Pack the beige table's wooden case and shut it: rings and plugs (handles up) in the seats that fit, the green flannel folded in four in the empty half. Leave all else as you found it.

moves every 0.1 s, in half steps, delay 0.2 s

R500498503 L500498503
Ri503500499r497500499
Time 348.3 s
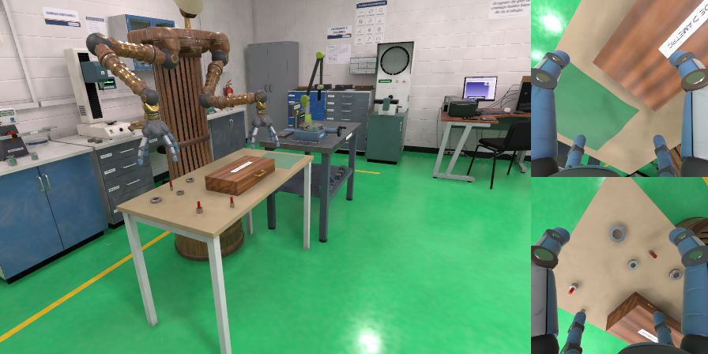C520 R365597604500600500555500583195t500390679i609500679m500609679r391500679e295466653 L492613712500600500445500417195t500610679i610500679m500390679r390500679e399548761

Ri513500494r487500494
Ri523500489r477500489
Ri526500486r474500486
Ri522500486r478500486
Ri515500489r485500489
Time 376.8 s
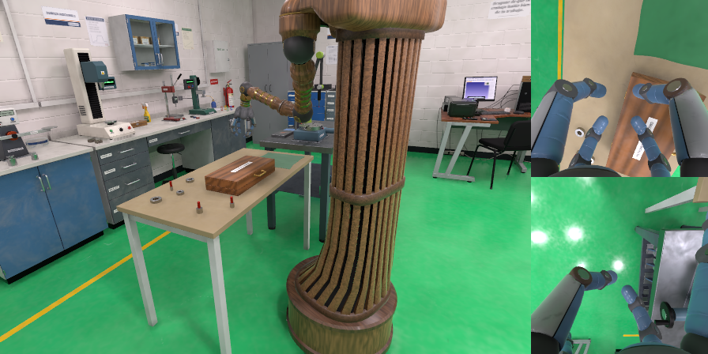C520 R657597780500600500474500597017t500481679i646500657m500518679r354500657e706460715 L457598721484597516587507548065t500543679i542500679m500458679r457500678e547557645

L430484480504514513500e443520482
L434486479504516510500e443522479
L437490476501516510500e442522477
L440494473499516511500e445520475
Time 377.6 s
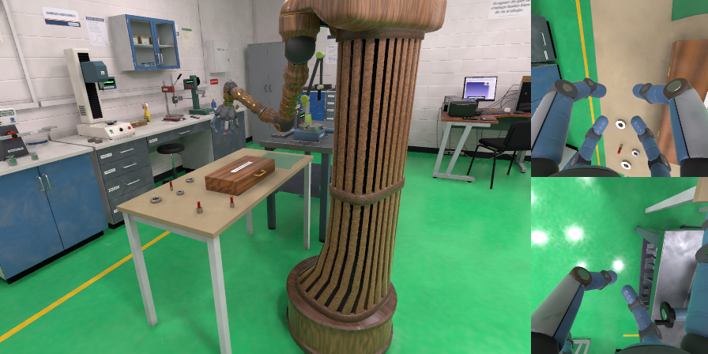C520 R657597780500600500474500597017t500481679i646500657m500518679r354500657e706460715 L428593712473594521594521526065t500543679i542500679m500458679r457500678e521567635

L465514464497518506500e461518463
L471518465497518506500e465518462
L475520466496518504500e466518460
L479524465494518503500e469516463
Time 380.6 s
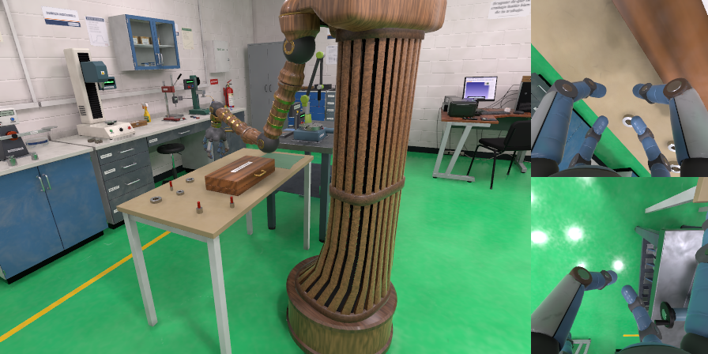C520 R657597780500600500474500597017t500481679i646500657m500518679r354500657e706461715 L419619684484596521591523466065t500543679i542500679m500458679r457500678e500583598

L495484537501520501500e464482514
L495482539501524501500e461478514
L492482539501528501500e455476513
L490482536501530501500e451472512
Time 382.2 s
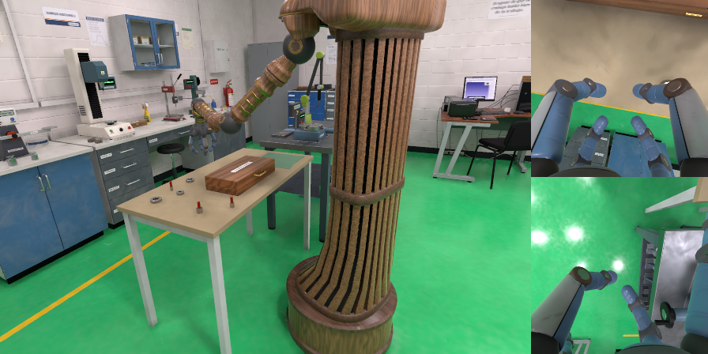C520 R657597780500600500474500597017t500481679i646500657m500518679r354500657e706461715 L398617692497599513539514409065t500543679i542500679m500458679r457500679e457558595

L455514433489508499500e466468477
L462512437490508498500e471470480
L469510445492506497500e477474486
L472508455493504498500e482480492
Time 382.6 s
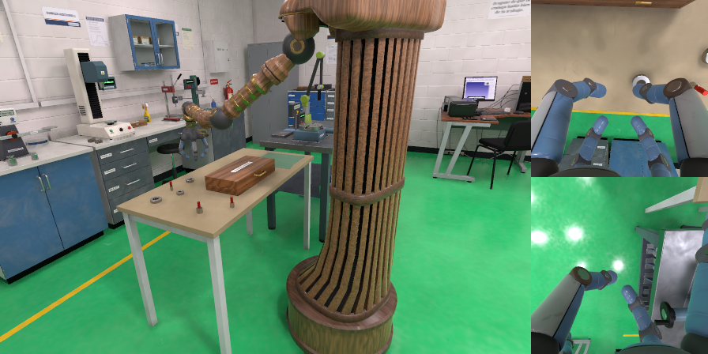C520 R657597780500600500474500597017t500481679i646500657m500518679r354500657e706461715 L388621677498600504530505405065t500543679i542500679m500458679r457500679e448551588

L480504467e485484495
L491502481497500500500
L498498491
hold
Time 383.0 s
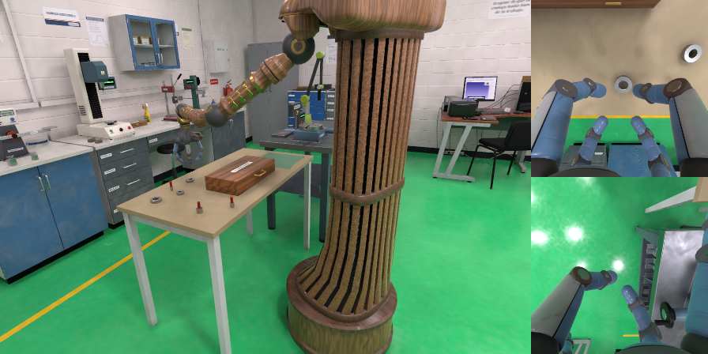C520 R657597780500600500474500597017t500481679i646500657m500518679r354500657e706461715 L383623668500600500528500404065t500543679i542500679m500458679r457500679e444548583

hold
hold
R480498481500498500500
R459498464500494500500
R439500448500492500500e479486516
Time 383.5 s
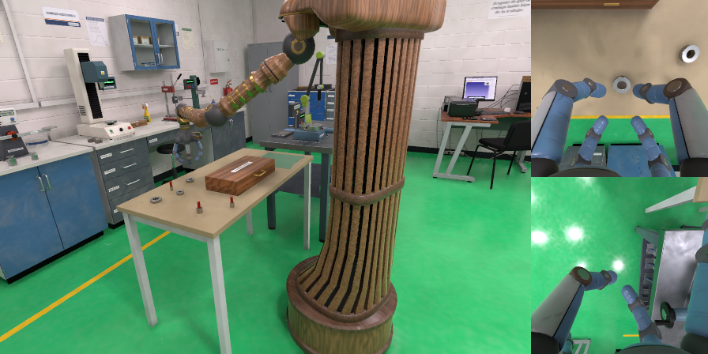C520 R657597780500600500474500597017t500481679i646500657m500518679r354500657e706461715 L383623668500600499528499404065t500543679i542500679m500458679r457500679e444547583

R425502436500490500500e487504515
R417500432500488500500e497526511
R417502432500488500500e483518520
R415504431500488500500e470508530
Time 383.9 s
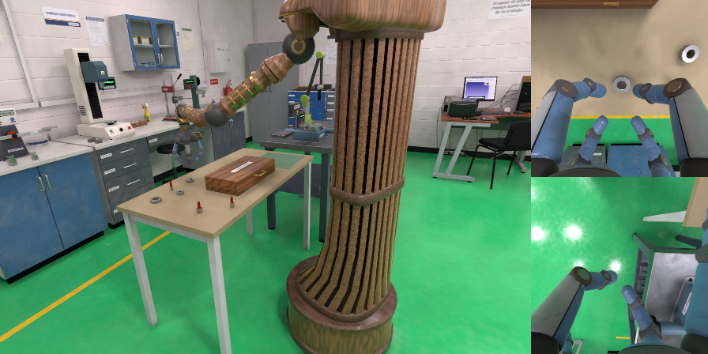C520 R642597768500600500467500594017t500481679i646500657m500518679r354500657e704459716 L383623668500600499528499404065t500543679i542500679m500458679r457500679e444547583

R415502431500488500500e466508534
R415502431499488501500e459512538
R415502431499488501500e457514539
R415502431499488501500e453520540 L500500497
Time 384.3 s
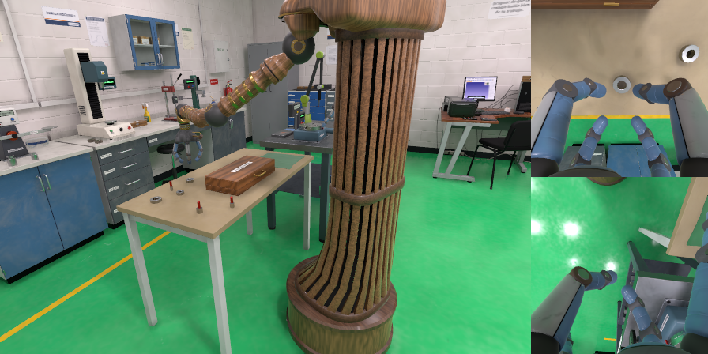C520 R623598753501600500459500591017t500481679i646500657m500518679r354500657e699462721 L383623668500600499528499404065t500543679i542500679m500458679r457500679e444547583

R417502430500488500500e447524543
R417502430500488500500e438528545
R415502431499488501500e436530545
R418502431499488501500e429534543
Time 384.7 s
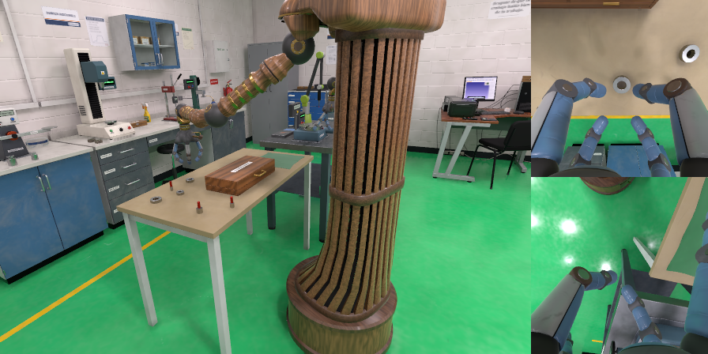C520 R604599738501600500450500587017t500481679i646500657m500518679r354500657e689466730 L383623668500600499528499404065t500543679i542500679m500458679r457500679e444547583

R418504431500488500500e421534544
R417504430500488500500e417538543
R415502431499488501500e410538538
R417502432499488501500e406540534
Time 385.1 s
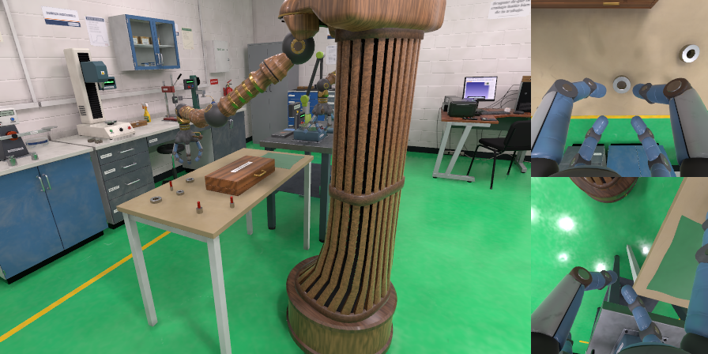C520 R586600723501600500442500582017t500481679i646500657m500518679r354500657e674472739 L383623668500600499528499404065t500543679i542500679m500458679r457500679e444547583

R418502431500488500500e398540531
R418504431500488500500e390540525
R417504432501490501500e390538519
R418502431500490503500e390536510
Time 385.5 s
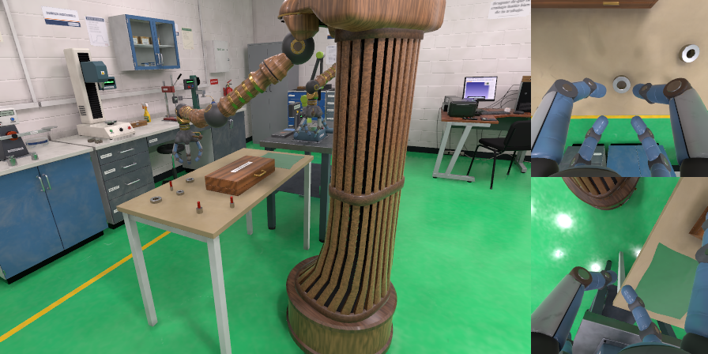C520 R567601708501600500435501576017t500481679i646500657m500518679r354500657e653481747 L382623668500600499528499404065t500543679i542500679m500458679r457500679e444547583

R418502431499488501500e388532505
R417502432499488501500
R418504431500488500500
R420502433501488501500e389528485
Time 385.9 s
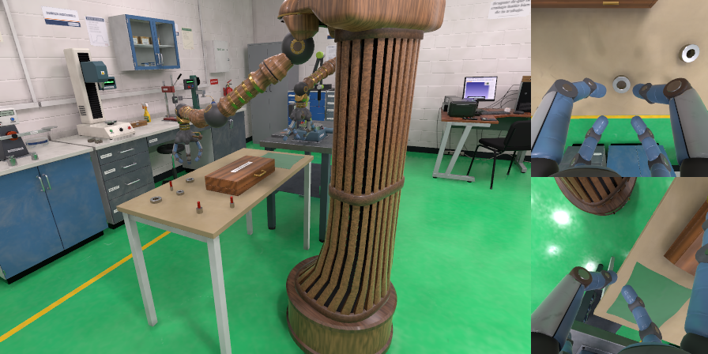C520 R548602693501600500429500570017t500481679i646500657m500518679r354500657e627488750 L382623668500600499528499404065t500543679i542500679m500458679r457500679e444547583

R420502433500488503500e391522478
R418502431499488501500e394522472
R420504433499488501500e397520467
R418502434500488503500
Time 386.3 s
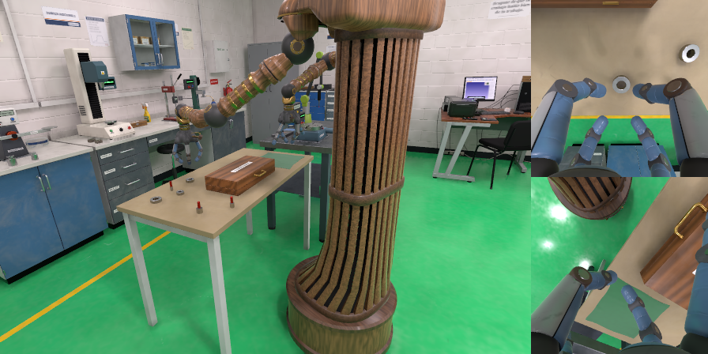C520 R529603678501600500423500563017t500481679i646500657m500518679r354500657e602495746 L382623668500600499528499404065t500543679i542500679m500458679r457500679e444547583

R420502433500488503500
R421502434500488503500e409520450
R422504435500488503500e410512446
R425504436503488506500e419512447
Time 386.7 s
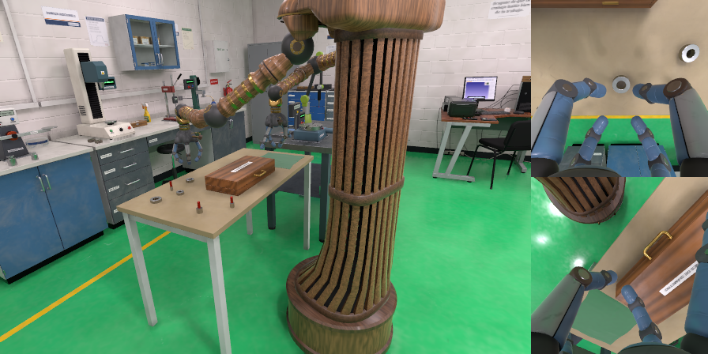C520 R510604663501600500417501556017t500481679i646500657m500518679r354500657e579500737 L382623668500600499528499404065t500543679i542500679m500458679r457500679e444547583

R436508442504490510500e433514450
R466514460510494520500
R497518481516498529500
R515522492518500535500
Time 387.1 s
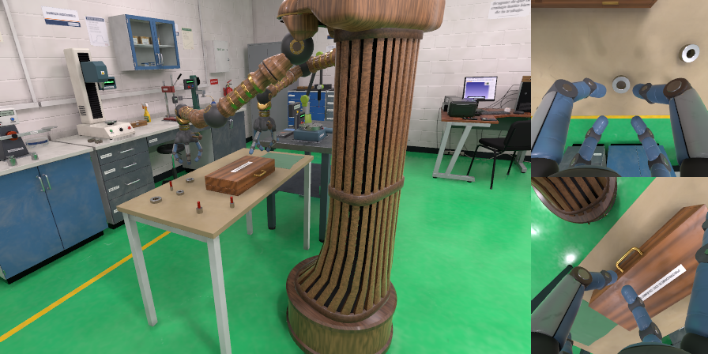C520 R494606649496600503413495549017t500481679i646500657m500518679r354500657e560502725 L382623668500600499528499404065t500543679i542500679m500458679r457500679e444547583

R517522495518500535500
R516522494517498533500
R516522494518500535500e498532489
R516522491518500535500e495538483
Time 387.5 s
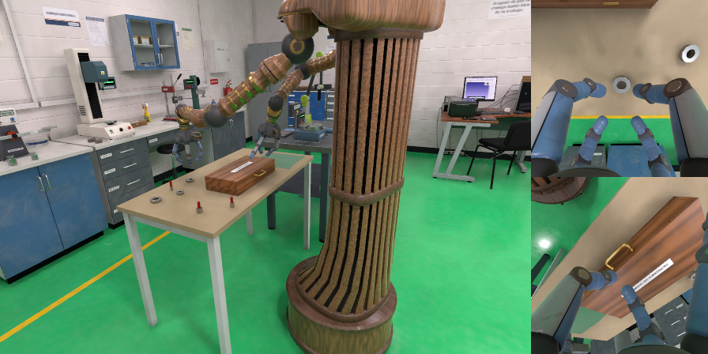C520 R495611648472595516417468546017t500481679i646500657m500518679r354500657e558506723 L383623668500600499528499404065t500543679i542500679m500458679r457500679e444547583

R515522492518500535500e494544478
R517524495518500532500e493548474
R517522495517500531500e491546473
R514516495514500525500
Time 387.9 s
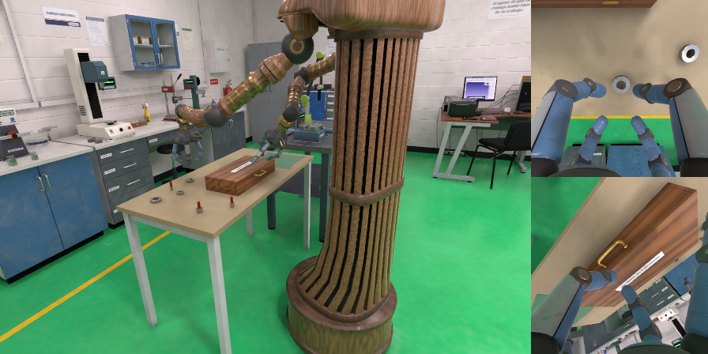C520 R496616647450582528428443540017t500481679i646500657m500518679r354500657e557515719 L382623668500600499528499404065t500543679i542500679m500458679r457500679e444547583

R510512496511500517500
R507506499507500510500
R506500500501500504500
R503498500
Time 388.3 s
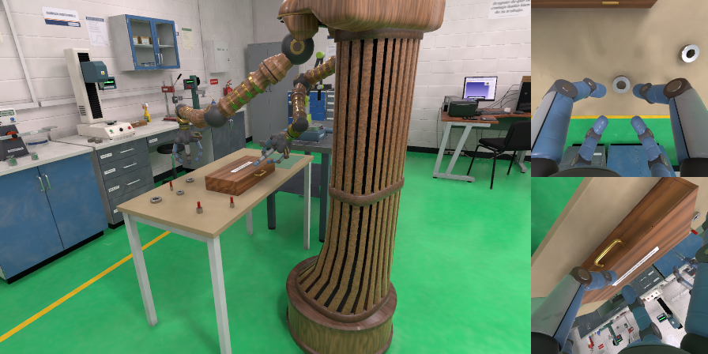C520 R498619646438570535439429534017t500481679i646500657m500518679r354500657e556523713 L382623668500600499528499404065t500543679i542500679m500458679r457500679e444547583

hold
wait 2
R506500500
R507500502
hold
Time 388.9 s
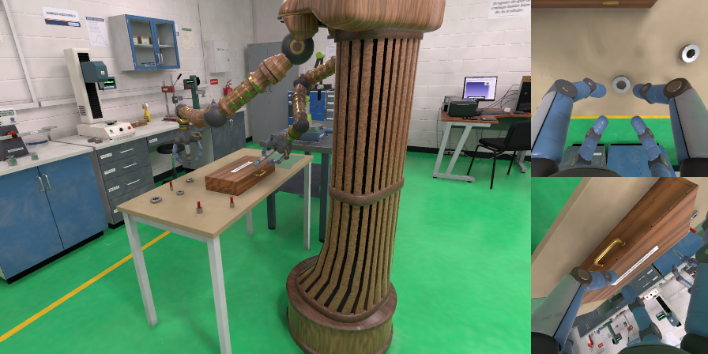C520 R498619646437570535439428534017t500481679i646500657m500518679r354500657e556524713 L382623668500600499528499404065t500543679i542500679m500458679r457500679e444547583

hold
hold
R503502500 L504500499
R503514500e497510500 L504512499e500510508
R503530500e497528500 L501528499e498526510
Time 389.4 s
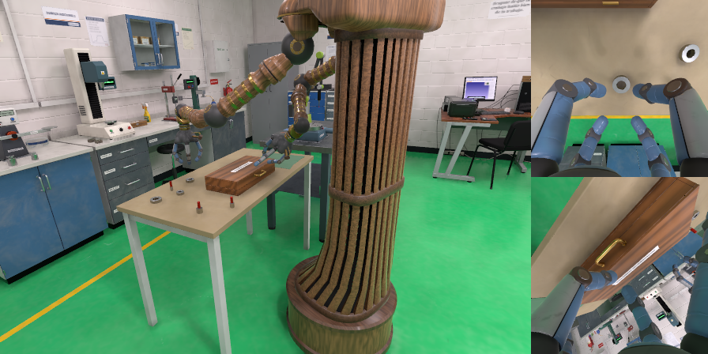C520 R498619646437570535439428534017t500481679i646500657m500518679r354500657e556524714 L382623668500600499528499404065t500543679i542500679m500458679r457500679e444547583

R503542500e501542501 L501542499e498538510
R503546500e503546500 L503546500e501540510
R503544500e501542499 L504542499e501538510
R503536500e499536501 L504532499e498534507
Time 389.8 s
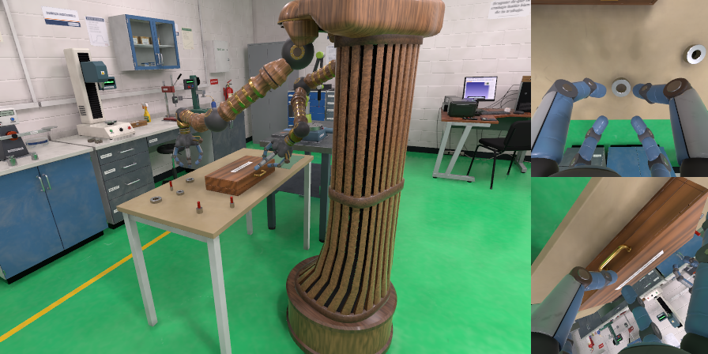C520 R498626646437570535439428534017t500481679i646500657m500518679r354500657e556530713 L382630668500600499528499404065t500543679i542500679m500458679r457500679e444553583

R504520499e498524504 L504518499e495524507
hold
hold
hold
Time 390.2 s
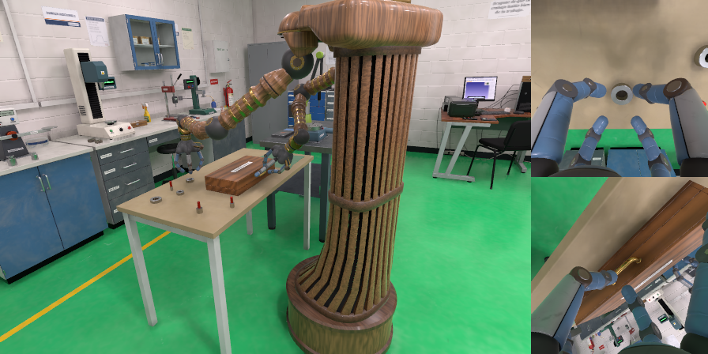C520 R498634646437570535439428534017t500481679i646500657m500518679r354500657e556538713 L383638668500600499528499404065t500543679i542500679m500458679r457500679e444562583

hold
L503498500
R497506503 L499508499
R490518509 L493524498
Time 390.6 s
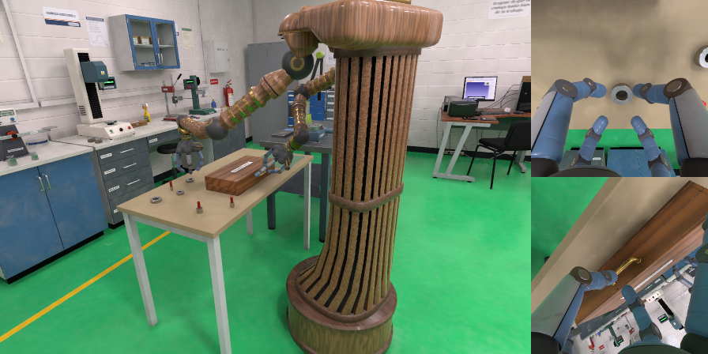C520 R498633646437570535439428534017t500481679i646500657m500518679r354500657e556538713 L383638668500600499528499404065t500543679i542500679m500458679r457500679e444562583

R482528516t500502499i499500501m500498499 L493540498t500499500i499500500m500501500
R478534520t500505498i497500503m500493497r504500503e501504499 L494548500t500496499i494500499m500506499r505500499
R478534520t500501499i499500500m500498499r500500501e497500497 L497546500t500498500i498500500m500502500r501500500
R480526513t500503498i498500501m500494497r503500503e499502499 L500538497t500498499i497500499m500503499r503500499
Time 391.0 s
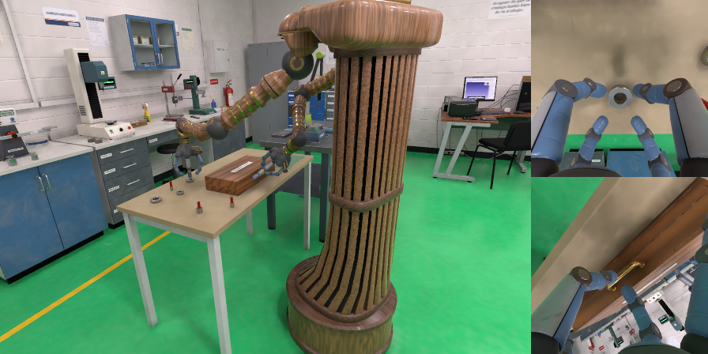C520 R495638649437569535439428534015t500482678i646500658m500518678r354500657e557539713 L381645668500600499528499404064t500542679i542500679m500458679r458500678e444562585

R487514506t500498502i502500498m500503502r498500498e501504499 L504524499t500494498i492500497m500508497r508500497
Ri503500497 L504508499t500499500i499500500m500501500r501500500
Rt500498502i503500497r498500498 Lt500497499i495500499m500505499r504500499
Ri505500496 Lt500503501i505500502m500495502r496500502
